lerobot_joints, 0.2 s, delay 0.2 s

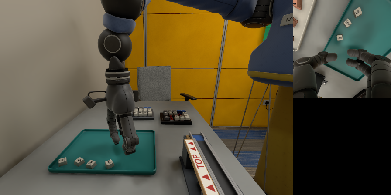R joints 103 14 -124 87 -59 15 -114, 831 -15 46, -2 3 -100, 12 -99 -3, 24, tips 0 -24 159, 15 23 160, -15 22 160. Torso joints 694. Base. Camera 881 320 286, -32 -90 -29, -94 34 -1
{"j1.pos": 102.8, "j2.pos": 14.1, "j3.pos": -123.8, "j4.pos": 86.7, "j5.pos": -58.7, "j6.pos": 15.1, "j7.pos": -114.2, "grip.pos": 16, "thumb_x.pos": 0.0, "thumb_y.pos": -24.4, "thumb_z.pos": 158.8, "index_x.pos": 15.2, "index_y.pos": 22.6, "index_z.pos": 160.0, "middle_x.pos": -15.2, "middle_y.pos": 22.2, "middle_z.pos": 159.6, "t1.pos": 694.4, "forward.pos": 0.0, "left.pos": 0.0, "turn_left.pos": 0.0}

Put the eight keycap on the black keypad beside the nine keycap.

{"j1.pos": 101.1, "j2.pos": 11.1, "j3.pos": -124.9, "j4.pos": 80.4, "j5.pos": -57.1, "j6.pos": 16.3, "j7.pos": -120.2, "grip.pos": 16, "thumb_x.pos": 0.0, "thumb_y.pos": -24.7, "thumb_z.pos": 158.8, "index_x.pos": 15.2, "index_y.pos": 22.9, "index_z.pos": 159.9, "middle_x.pos": -15.2, "middle_y.pos": 21.6, "middle_z.pos": 159.6, "t1.pos": 694.4, "forward.pos": 0.0, "left.pos": 0.0, "turn_left.pos": 0.0}
